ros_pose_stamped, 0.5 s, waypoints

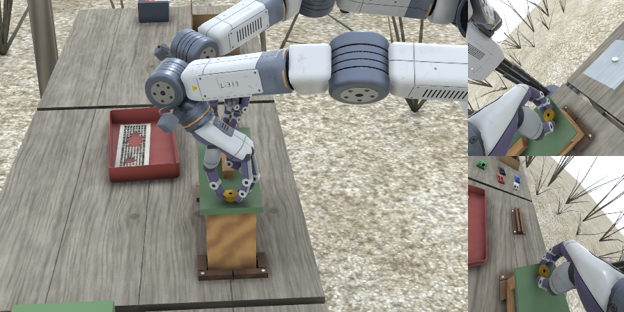R 608 -144 166, 0 0 -100, -65 -76 0, 20, tips 15 29 124, 24 64 125, 6 64 125, -10 43 56, -22 42 51. L 612 146 166, 0 0 -100, 97 -23 0, 19, tips 14 -29 124, 24 -63 125, 7 -62 126, -10 -43 56, -22 -42 51. Base. Camera 679 1350 850, -5 -89 -45, -100 7 -1
right_pose: {position: {x: 0.6085, y: -0.1440, z: 0.1658}, orientation: {x: -0.938, y: 0.346, z: 0.000, w: 0.001}}
right_gripper: {position: 0.0199}
right_thumb: {thumb_x: 0.0151, thumb_y: 0.0290, thumb_z: 0.1243}
right_index: {index_x: 0.0237, index_y: 0.0637, index_z: 0.1250}
right_middle: {middle_x: 0.0058, middle_y: 0.0641, middle_z: 0.1245}
right_ring: {ring_x: -0.0104, ring_y: 0.0427, ring_z: 0.0559}
right_little: {little_x: -0.0220, little_y: 0.0420, little_z: 0.0508}
left_pose: {position: {x: 0.6122, y: 0.1459, z: 0.1665}, orientation: {x: 0.783, y: 0.622, z: -0.001, w: 0.001}}
left_gripper: {position: 0.0186}
left_thumb: {thumb_x: 0.0142, thumb_y: -0.0285, thumb_z: 0.1238}
left_index: {index_x: 0.0243, index_y: -0.0627, index_z: 0.1255}
left_middle: {middle_x: 0.0066, middle_y: -0.0616, middle_z: 0.1255}
left_ring: {ring_x: -0.0098, ring_y: -0.0429, ring_z: 0.0562}
left_little: {little_x: -0.0218, little_y: -0.0420, little_z: 0.0508}
base: {forward: 0.0000, left: 0.0000, turn_left: 0.000}

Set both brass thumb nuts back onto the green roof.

right_pose: {position: {x: 0.6068, y: -0.1439, z: 0.1655}, orientation: {x: -0.986, y: 0.165, z: 0.000, w: 0.001}}
right_gripper: {position: 0.0380}
right_thumb: {thumb_x: 0.0154, thumb_y: 0.0192, thumb_z: 0.1236}
right_index: {index_x: 0.0241, index_y: 0.0723, index_z: 0.1252}
right_middle: {middle_x: 0.0063, middle_y: 0.0736, middle_z: 0.1248}
right_ring: {ring_x: -0.0104, ring_y: 0.0427, ring_z: 0.0599}
right_little: {little_x: -0.0220, little_y: 0.0400, little_z: 0.0547}
left_pose: {position: {x: 0.6140, y: 0.1462, z: 0.1667}, orientation: {x: 0.654, y: 0.756, z: -0.003, w: -0.001}}
left_gripper: {position: 0.0407}
left_thumb: {thumb_x: 0.0146, thumb_y: -0.0189, thumb_z: 0.1241}
left_index: {index_x: 0.0234, index_y: -0.0750, index_z: 0.1257}
left_middle: {middle_x: 0.0067, middle_y: -0.0752, middle_z: 0.1249}
left_ring: {ring_x: -0.0098, ring_y: -0.0419, ring_z: 0.0582}
left_little: {little_x: -0.0218, little_y: -0.0400, little_z: 0.0548}
base: {forward: 0.0000, left: -0.0001, turn_left: 0.000}
